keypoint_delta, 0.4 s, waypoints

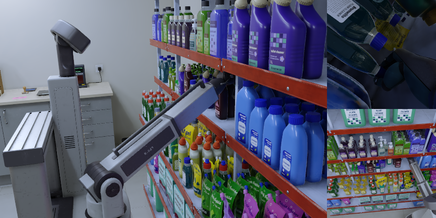R 495 309 1524, 96 8 -26, 26 0 97, 24, tips 17 25 122, 20 65 123, 4 63 123, -12 58 120, -28 59 108. Base. Camera 832, -1 27 96, 100 4 0

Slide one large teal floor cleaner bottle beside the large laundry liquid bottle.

R445499463501500508495501479t500530488i500481494m500490496r500500500l500500500 B500500500
